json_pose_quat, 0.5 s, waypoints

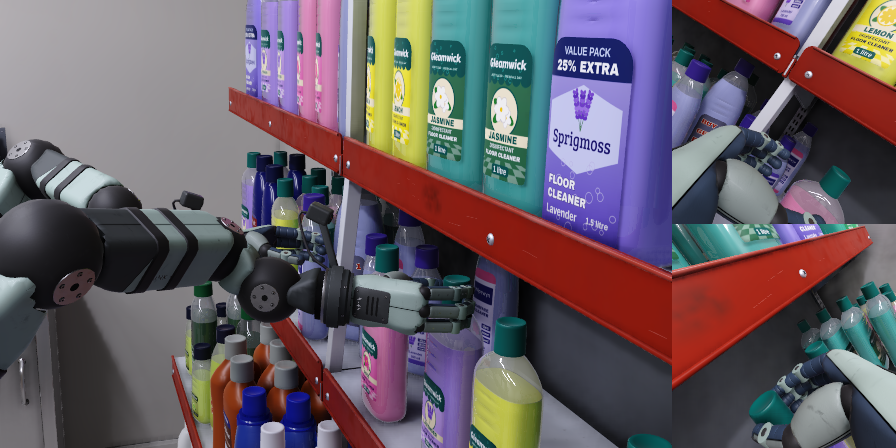R 701 -135 230, 96 26 -9, 26 -97 0, 25, tips 12 16 104, 17 53 106, 3 54 105, -10 58 102. L 602 103 218, 77 -63 -9, -64 -77 -4, 60, tips 13 -3 104, 18 -75 106, 3 -75 105, -11 -76 102. Camera 318 -917 513, 29 93 -24, 95 -30 1
{"right": {"position": [0.701, -0.135, 0.230], "rotation": [0.088, -0.732, -0.098, -0.668], "gripper": 0.025, "thumb": [0.012, 0.016, 0.104], "index": [0.017, 0.053, 0.106], "middle": [0.003, 0.054, 0.105], "ring": [-0.010, 0.058, 0.102]}, "left": {"position": [0.602, 0.103, 0.218], "rotation": [0.213, 0.690, -0.263, 0.639], "gripper": 0.060, "thumb": [0.013, -0.003, 0.104], "index": [0.018, -0.075, 0.106], "middle": [0.003, -0.075, 0.105], "ring": [-0.011, -0.076, 0.102]}}

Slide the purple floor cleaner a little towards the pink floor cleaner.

{"right": {"position": [0.699, -0.130, 0.231], "rotation": [0.086, -0.732, -0.099, -0.669], "gripper": 0.010, "thumb": [0.016, 0.044, 0.095], "index": [0.016, 0.035, 0.098], "middle": [0.004, 0.045, 0.101], "ring": [-0.010, 0.055, 0.101]}, "left": {"thumb": [0.013, -0.004, 0.104], "ring": [-0.010, -0.076, 0.102]}}
